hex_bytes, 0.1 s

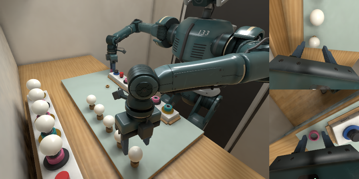R -139 424 966, 1 100 0, 37 0 -93, 51. L 22 350 264, 0 100 0, 87 0 49, 60. Base. Camera 1287, 3 52 85, 100 -5 0

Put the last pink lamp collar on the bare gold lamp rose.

8007FF8108008008008A680080080080080080074A800800800
